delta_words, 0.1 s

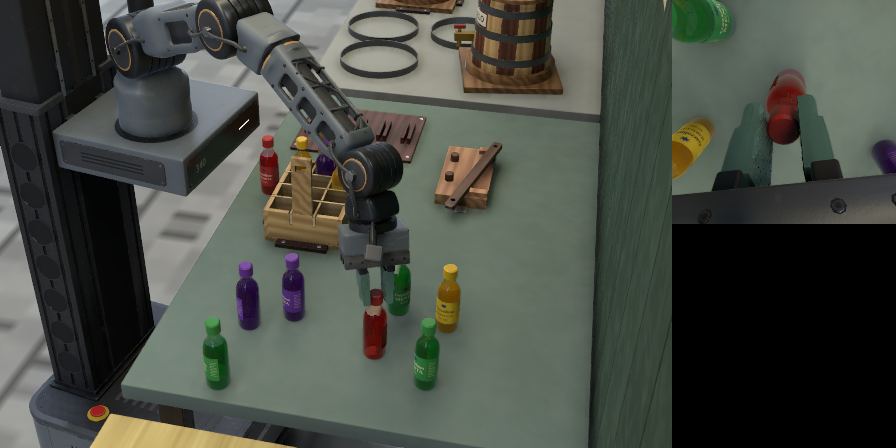R 53 879 1113, 5 96 -29, -99 0 -16, 20. Base. Camera 993, 0 56 83, 100 1 0

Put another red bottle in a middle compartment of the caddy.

R left 1 up 11 away 1 close 5 B500500500
